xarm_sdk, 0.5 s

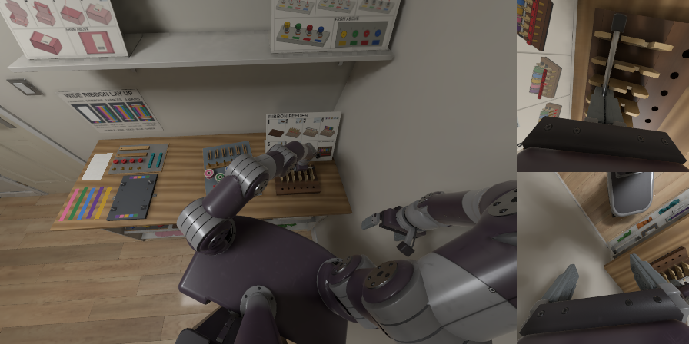R 276 -320 307, 0 0 -100, 0 100 0, 94. L 578 9 68, 18 10 -98, -89 -41 -21, 7. Base. Head 21 59. Camera 6 23 913, 48 19 -86, 36 -93 0
right.set_servo_cartesian([276.5, -319.6, 307.3, 180.0, -0.1, -180.0])
right.set_gripper_position(850)
left.set_servo_cartesian([578.5, 8.8, 68.2, -168.0, 0.9, -65.2])
left.set_gripper_position(62)
base.move(0.0, 0.0, 0.0)
head.move(21.0, 59.1)

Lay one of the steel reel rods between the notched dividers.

right.set_servo_cartesian([276.6, -319.7, 307.2, 180.0, -0.1, -180.0])
left.set_servo_cartesian([578.3, 9.1, 55.0, -168.0, 0.9, -65.2])
left.set_gripper_position(0)
base.move(0.0, 0.2, 0.0)
